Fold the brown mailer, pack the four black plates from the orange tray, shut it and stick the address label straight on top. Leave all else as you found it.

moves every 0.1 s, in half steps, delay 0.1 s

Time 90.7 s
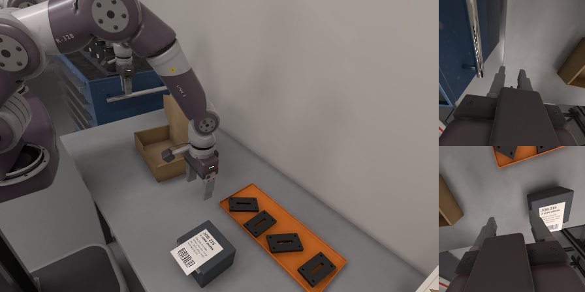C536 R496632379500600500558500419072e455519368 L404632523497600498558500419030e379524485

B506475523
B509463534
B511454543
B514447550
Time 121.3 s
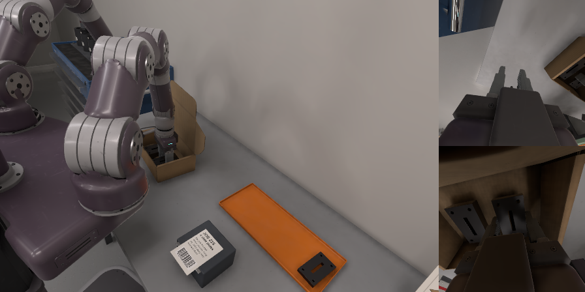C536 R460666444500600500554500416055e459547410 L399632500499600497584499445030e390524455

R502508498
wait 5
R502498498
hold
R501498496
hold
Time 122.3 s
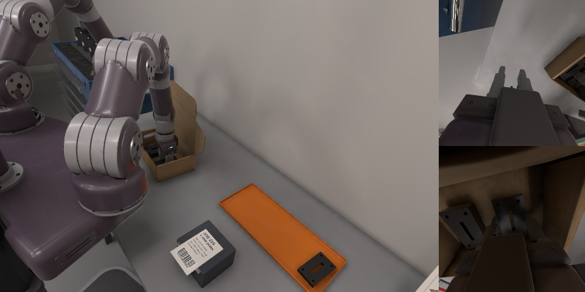C536 R460669444500600500554500416055e459549411 L399632500498600497584499445030e390524455

hold
R502498498500500500517
hold
hold
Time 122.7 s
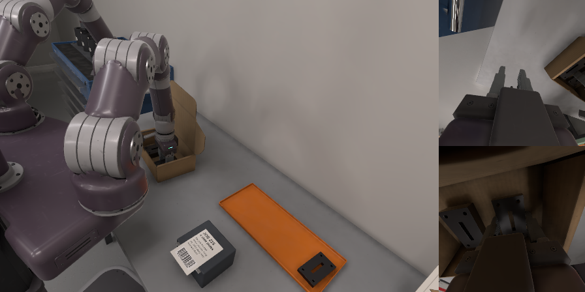C536 R461669443500600500554500416062e459549410 L399632500499600497584499445030e390524455

hold
R500482498
R500452498
R500424498
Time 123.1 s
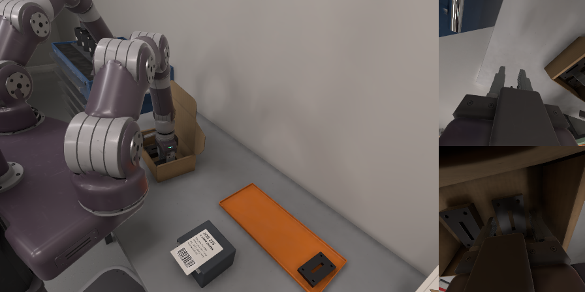C536 R461667444500600500554500416072e459548410 L399633500498600497584499445030e390524455

R499406496
R504398491
R511398483
R524418462
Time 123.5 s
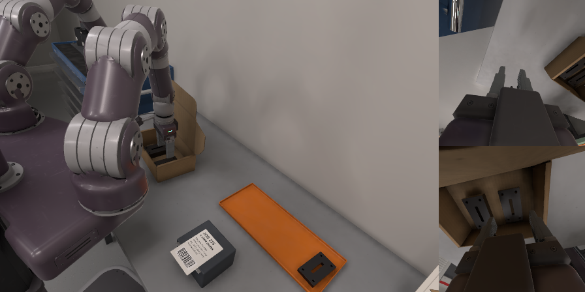C536 R461648443500600501554501416072e459532404 L399632500499600497584499445030e390524455

R543450435
R556476418
R559494413
R560502409
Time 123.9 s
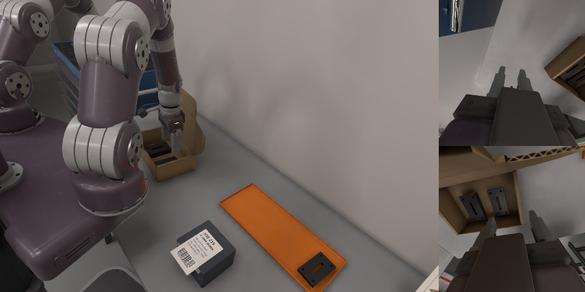C536 R469636431500600501554501416072e464519394 L399632500499600497584499445030e390524455

R560504409
R563504412498498498500
R567504413
R570506417
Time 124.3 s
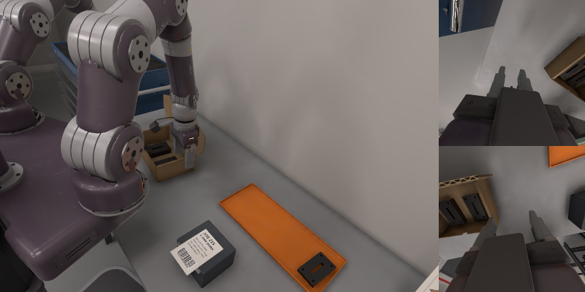C536 R482636412500600501554501416072e473515385 L399632500499600497584499445030e390524455

R572506420
R578506425
R581506431
R583506432
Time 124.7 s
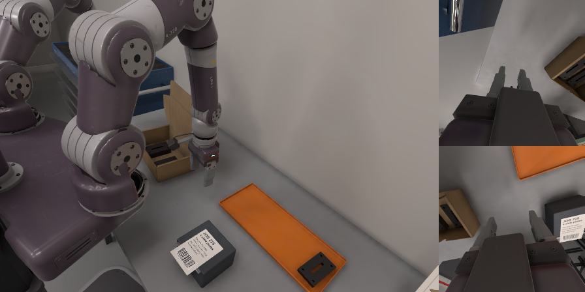C536 R499638396500600501555501416072e485514376 L399632500499600497584499445030e390524455

R586506436
R587506440
R591506441
R592506443
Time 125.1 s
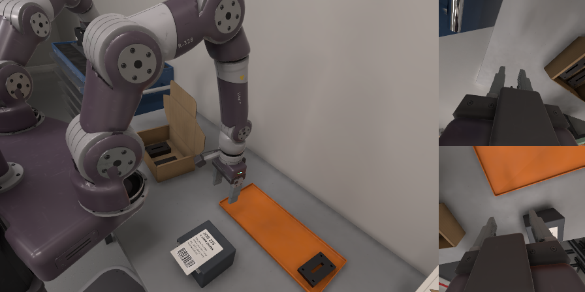C536 R517639382500600501555501416072e497516367 L399632500498600497584499445030e390524455

R590508443
R589508441
R589506441500498498500
R590506443
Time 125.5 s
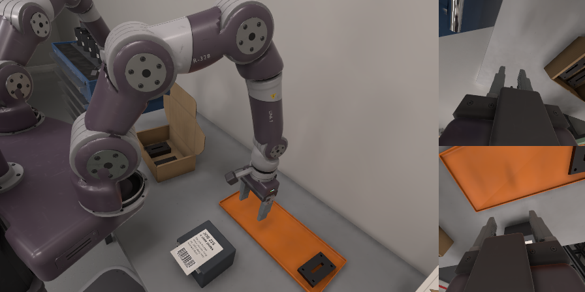C536 R537641370500600501555501416072e508521358 L399632500498600497584500445030e390524455

R590506443498500498500
R590506443
R588506444
R588506444
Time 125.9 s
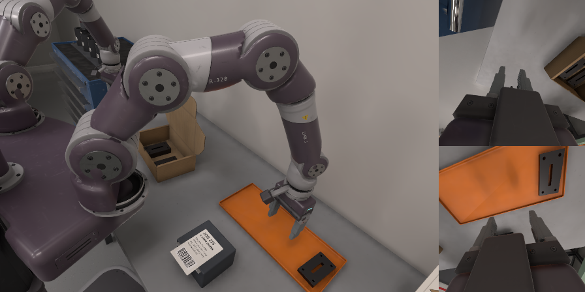C536 R557642358499600500555501417072e518528350 L399632500498600497584500445030e390524455

R588506444
R584506446
R572506453
R550504466
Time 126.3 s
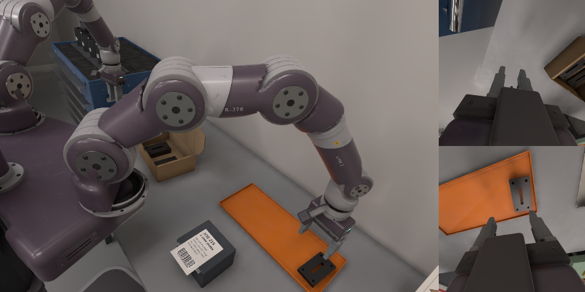C536 R577644346499600500555501417072e526539342 L399632500498600497584500445030e390524455

R523500483
hold
hold
hold
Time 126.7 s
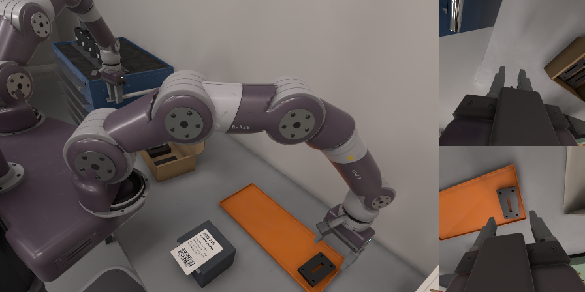C536 R583645342500600500555500417072e529544340 L400632500498600497584500445030e390524455

hold
hold
R496498501
hold
hold
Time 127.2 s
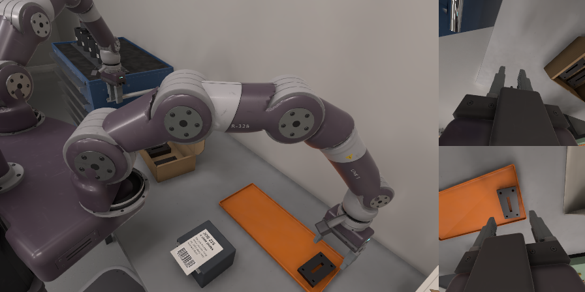C536 R583645342500600500555500417072e529544340 L399632500498600497584500445030e390524455

hold
R498522500
R497548503
R495562503
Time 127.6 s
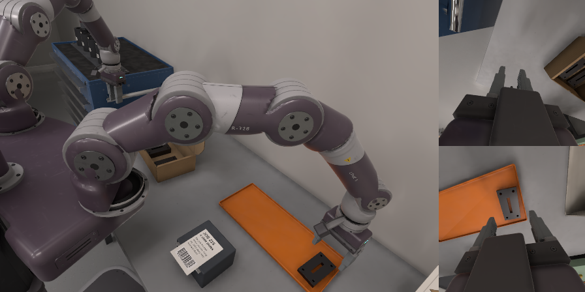C536 R583648342500600500555500417072e529545340 L399632500498600497584500445030e390524455

R497560503
R496550501
R496538501
R496528499
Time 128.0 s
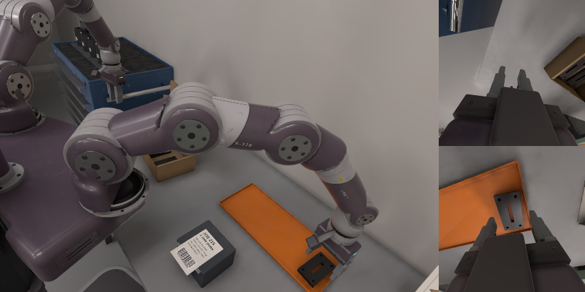C536 R583661343500600500555500417072e531555340 L400632500498600497584500445030e390524455

R498518498
R498510500
hold
R498496498500498500500
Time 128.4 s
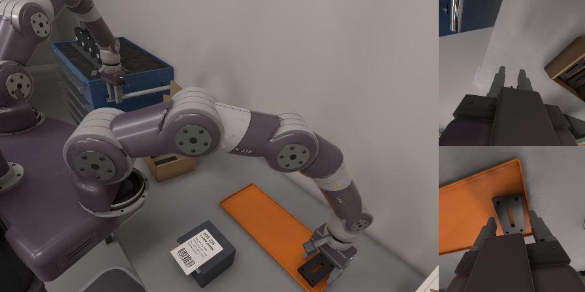C536 R582665343500600500555500417072e532560340 L399632500498600497584500445030e390524455

R498496498
hold
hold
R498502498
R498508498
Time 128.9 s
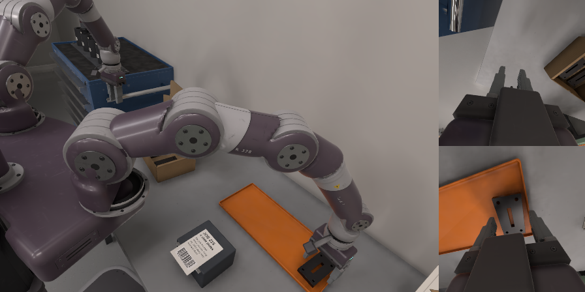C536 R583665343500600500556500417072e532560340 L399632500498600497584500445030e390524455

R498510500
R498508500
R498508500
R498498498
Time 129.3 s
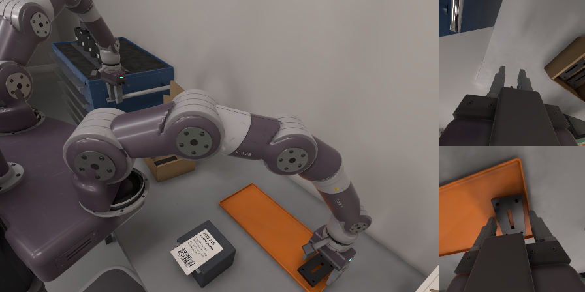C536 R583667343500600500556500417072e532561341 L399632500498600497584500445030e390524455

hold
hold
hold
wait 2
R498498500502500500460
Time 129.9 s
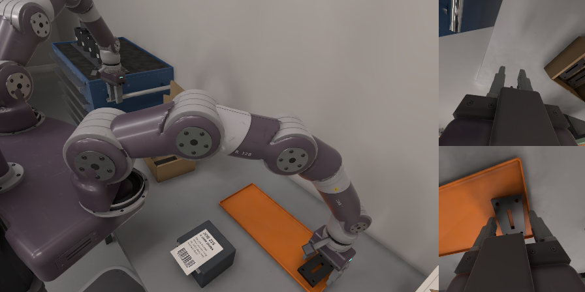C536 R582667343500600500556500417072e532561340 L399632500498600497584500445030e390524455

R498498500502500500460
R498498498500500500460
R498498498500500500490
R498498498500500500490
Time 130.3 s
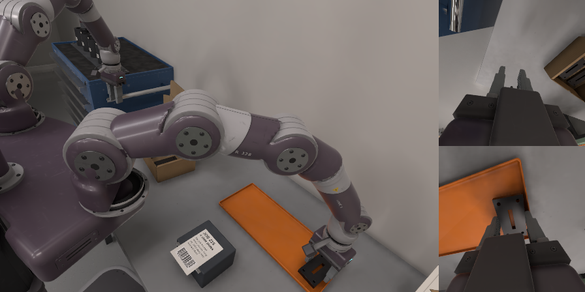C536 R583667343500600500556500417055e532561340 L399632500498600497584500445030e390524455

R498498498500500500490
R498496500
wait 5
R496496499
hold
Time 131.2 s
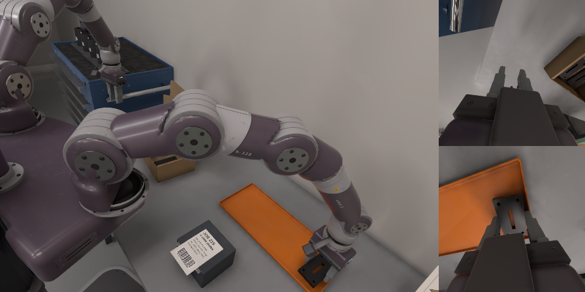C536 R583667343500600500556500417055e532561340 L399632500498600497584500445030e390524455

hold
R498466500
R496432501
R485410505
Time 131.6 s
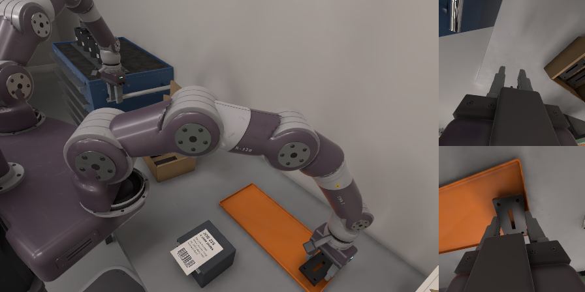C536 R583662343501600500556500417055e532558340 L400632500498600497584500445030e390524455

R472406512
R453416527
R433434539
R418458547
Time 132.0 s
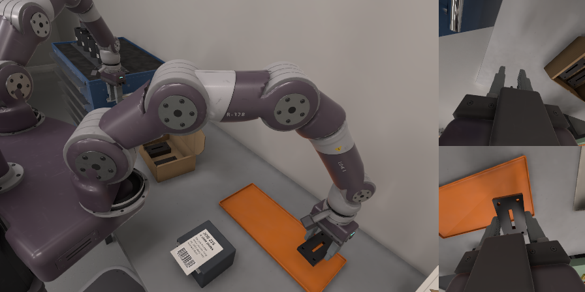C536 R575644347501600500556500417055e526540342 L399632500498600497584500445030e390524455

R413478550
R409488553500502502500
R407492553
R407494553
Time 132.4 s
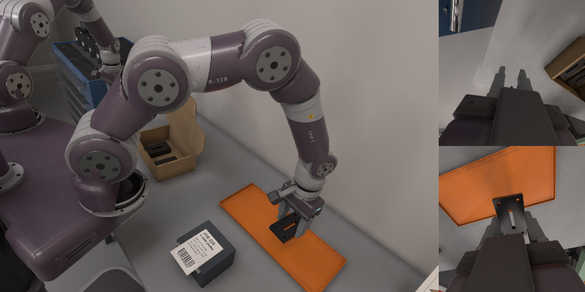C536 R556640359501600500555499417055e517526349 L399632500498600497584500445030e390524455

R409494553
R407494553
R409494551
R409496551
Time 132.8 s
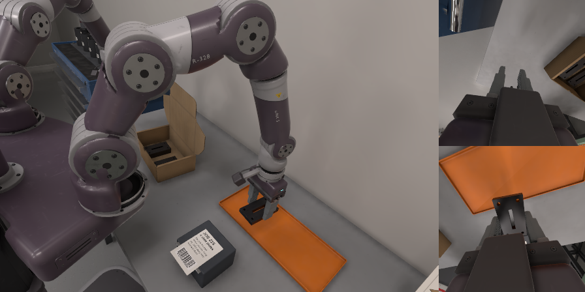C536 R537639371501600500555499417055e507520357 L399632500498600497584500445030e390524455

R409496551
R409494553
R409494553
R410496555
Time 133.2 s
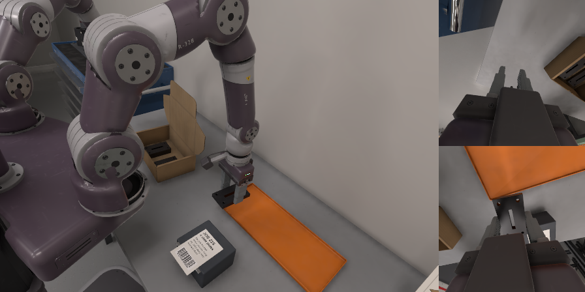C536 R517638382501600500555499417055e497516366 L399632500498600497584500445030e390524455

R412496554
R415494560502502502500
R418494563
R423492566
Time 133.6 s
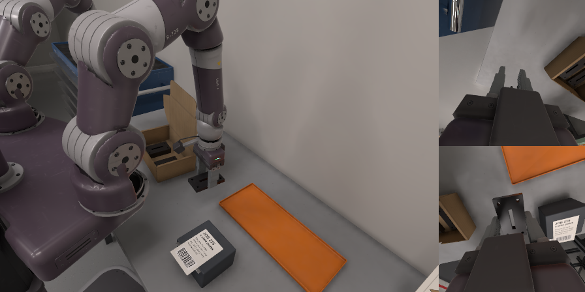C536 R499637396502600500554499416055e485514375 L399632500498600497584500445030e390524455

R426492572
R431494575
R433492578
R436490580
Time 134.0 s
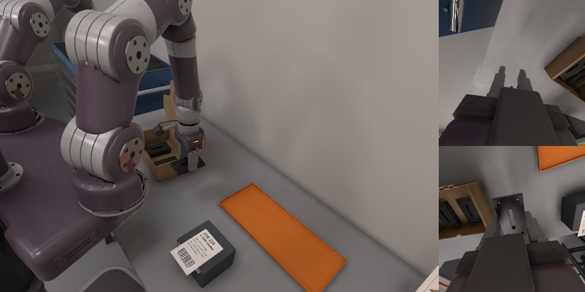C536 R483636412501600500554499416055e474514384 L399632500498600497584500445030e390524455

R439492583
R441492583500502502500
R441494583
R446512578502500502500
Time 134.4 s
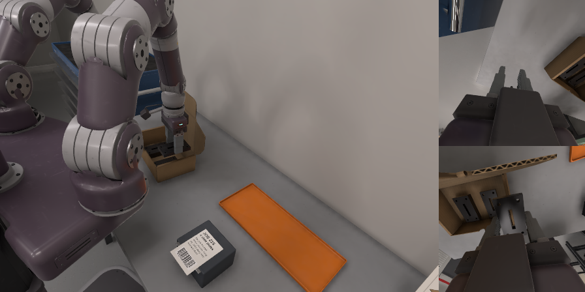C536 R470634431501600499554499416055e464517392 L399632500498600497584500445030e390524455

R450536570
R467566546
R486584521
R495584507
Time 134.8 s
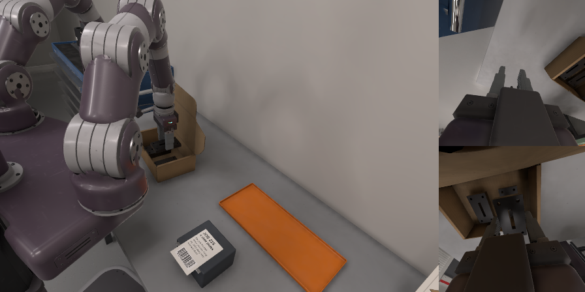C536 R461645444501600499554499416055e459528402 L399633500499600497584499445030e390524455

R498572500
R499556496
R499542496
R500528498
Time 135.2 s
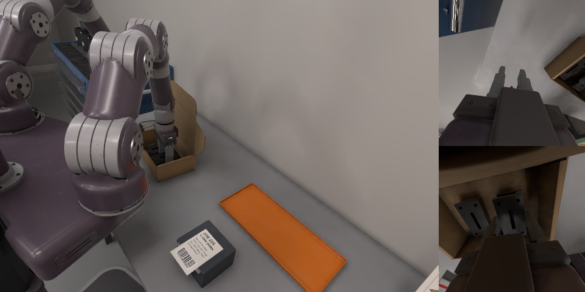C536 R460660444500600500554500416055e459541408 L399632500498600497583500445030e390524455

R502518498
R501510496
hold
hold
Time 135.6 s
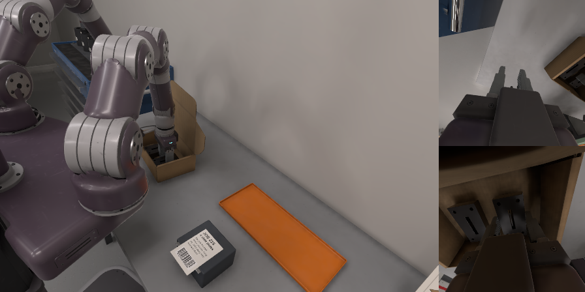C536 R460664444500600500554500416055e459545409 L399632500498600497584499445030e390524455

hold
hold
hold
R503498497
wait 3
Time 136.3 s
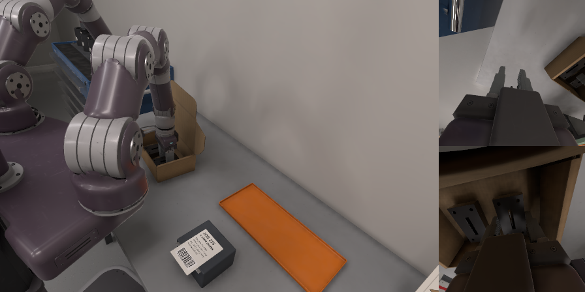C536 R461664444500600500554500416055e459545409 L399632500498600497584499445030e390524455

R500498498500500500517
hold
hold
hold
R501484496
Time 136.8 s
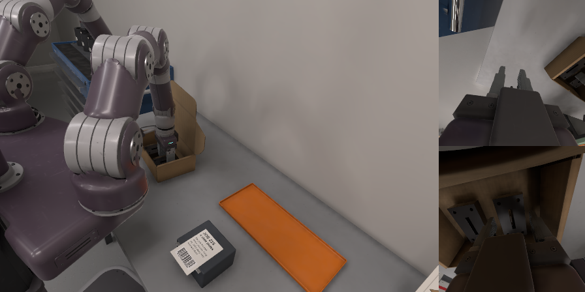C536 R461664444500600500554500416072e459545409 L399632500499600497584499445030e390524455

R501456496
R501428496
R499410496
R507404494
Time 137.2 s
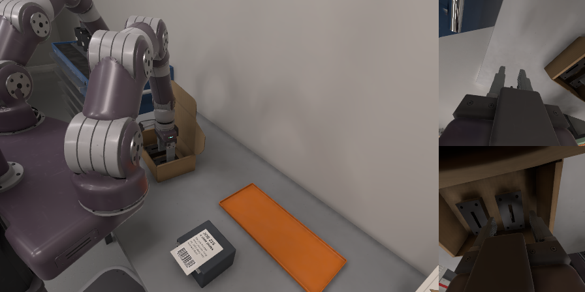C536 R461655444500600501554500416072e459538406 L399633500498600497584499445030e390524455

R522408487500496500500
R544428476498490500500
R569462462498486500500
R587486456498484500500
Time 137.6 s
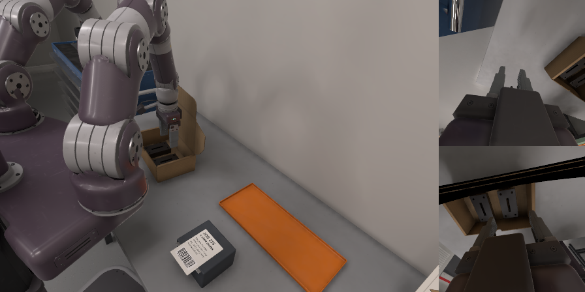C536 R466636441500600501557501418072e461523398 L399632500499600497584499445030e390524455

R590494453498484500500
R590498453500482498500
R590500451500482498500
R592498451500482498500
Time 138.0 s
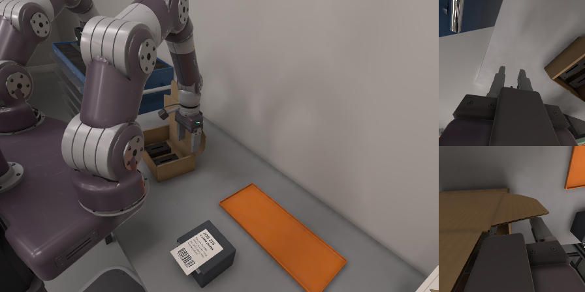C536 R485634432500600501567501426072e473520393 L399632500498600497584499445030e390524455

R592498453500482498500
R590500453498482498500
R592500453498482498500
R587500456500484498500
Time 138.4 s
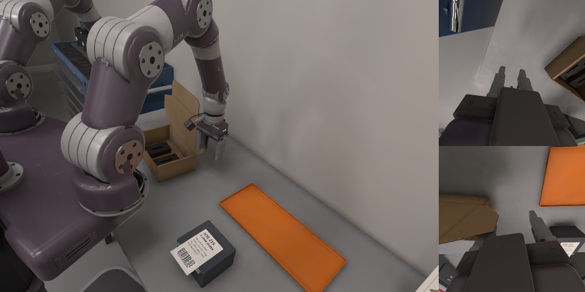C536 R504634422500600501577501436072e484520387 L399632500499600497584499445030e390524455

R575500461500486498500
R551498470500490498500
R521498485
hold
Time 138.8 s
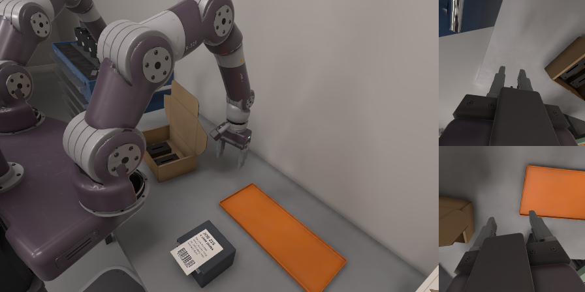C536 R520634415500600501583501444072e493521382 L399632500498600497584500445030e390524455

hold
hold
hold
R502498498
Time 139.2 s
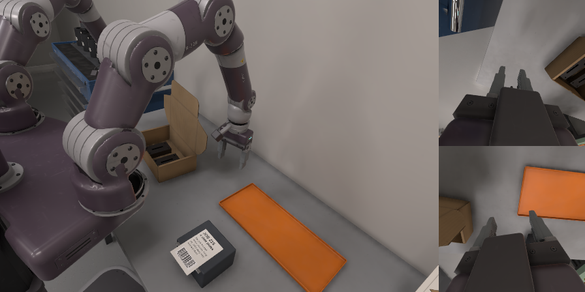C536 R521634414500600501583500444072e493521382 L399632500498600497584499445030e390524455

R502490498e503492503 L500488498e500492502
R500474498e503476503 L500472498e500476502
R500458498e500462502 L500458498e500462500
R500448498e498454498 L499448496e500456498
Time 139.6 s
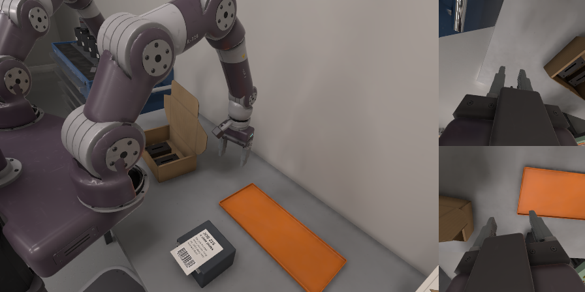C536 R521630414500600501583500444072e493518382 L399628500498600497584500445030e390521455

R499448496e498454498 L499446496e500454498
R497452497e500456500 L500452498e500458500
R500458498e500460502 L500458498e500462502
R500470500e503470505 L500470498e501468506
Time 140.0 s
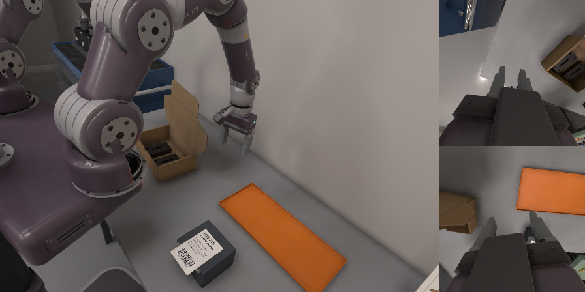C536 R521619414500600501583500444072e493507381 L399617500498600497584500445030e390511454

R500484498e505484505 L500484498e502484508
L500496498
hold
hold
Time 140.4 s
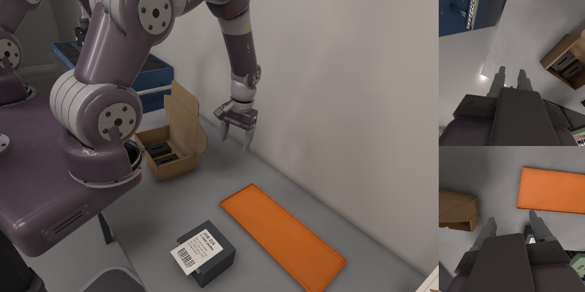C536 R521617414500600500583500444072e494503382 L399615500498600497584499445030e390507455

R500498498
hold
B499506495
B497516485
B494528475
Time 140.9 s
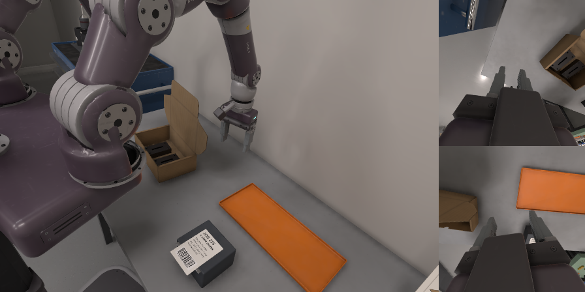C536 R521617414500600501583500444072e493503382 L400615500498600497583500445030e390507456

B492539465
B491549457
B491555451
B490558447
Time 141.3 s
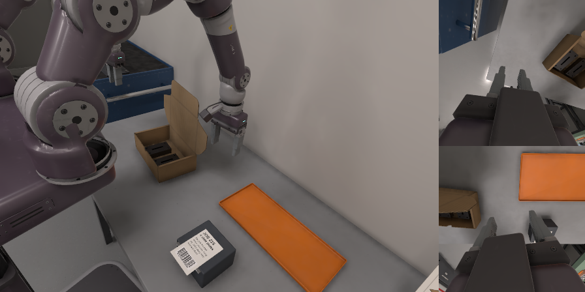C536 R511617408500600501577500436072e480503380 L399614507498600497577500436030e385507464

B490561445
B490561445
B490557449
B491551454
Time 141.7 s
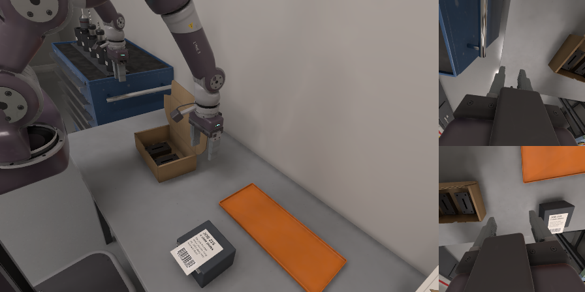C536 R495617403500600501565500424072e460503379 L401615518498600497565500424030e380507478

B492542461
B494532470
B496521481
B498509492
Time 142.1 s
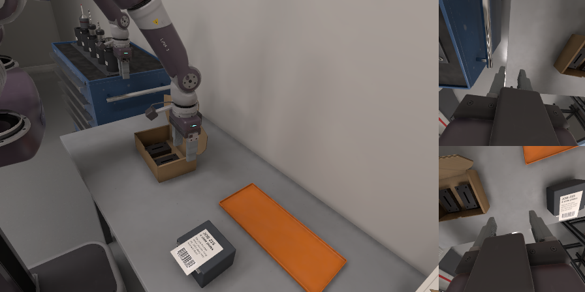C536 R482617400501600500555500417072e445503380 L403615526497600497556499417030e378507488

hold
hold
hold
hold
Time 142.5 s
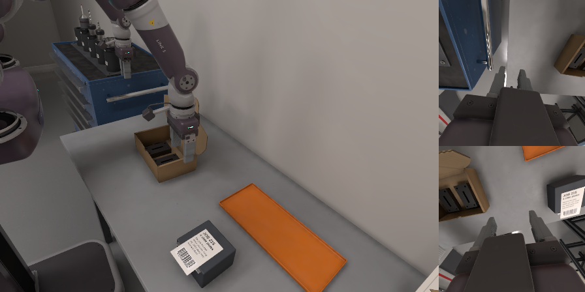C536 R481617399500600501554500416072e443503381 L404615526497600498554500416030e378506489

hold
hold
hold
hold
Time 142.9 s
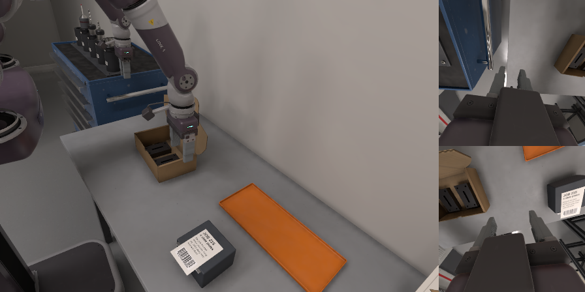C536 R481617400501600500554500416072e443503381 L404615527497600498554499416030e377507489

R500498498500500500460 L500498498500500500470
R498498498500500500460 L498498498
R498498498500500500460
R498498498500500500463
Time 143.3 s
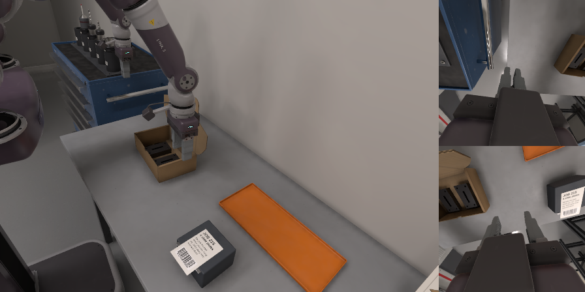C536 R481617399500600500554500416037e443503381 L404615527497600498554499416000e377507489

hold
hold
R500500500 L507492486
R499504504 L523482466503500497500
